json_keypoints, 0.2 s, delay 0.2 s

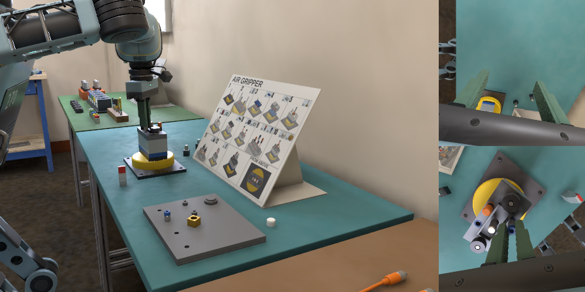R 435 9 146, 1 0 -100, -50 -87 -1, 12. L 442 362 304, 0 0 -100, 99 17 0, 68. Base. Camera 359 -1083 381, 25 93 -28, 96 -27 -1
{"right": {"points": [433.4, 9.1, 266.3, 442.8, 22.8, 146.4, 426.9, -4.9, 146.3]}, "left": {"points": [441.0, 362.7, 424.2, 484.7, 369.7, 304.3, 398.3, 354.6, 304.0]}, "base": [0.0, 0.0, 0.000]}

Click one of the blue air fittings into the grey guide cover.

{"right": {"points": [433.2, 8.9, 262.3, 439.8, 17.6, 142.4, 429.8, 0.3, 142.3]}, "left": {"points": [441.1, 362.5, 424.6, 484.6, 369.4, 304.6, 398.1, 354.4, 304.5]}, "base": [0.1, -0.2, 0.000]}
